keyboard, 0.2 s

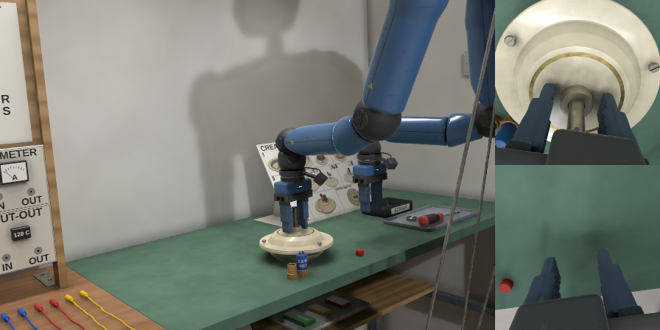R 332 342 1473, 0 100 0, 78 0 63, 41. L 104 355 1358, 0 100 0, 78 0 63, 47. Base. Camera 438, -1 14 99, 100 6 0

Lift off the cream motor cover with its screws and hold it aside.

L> d1 x40
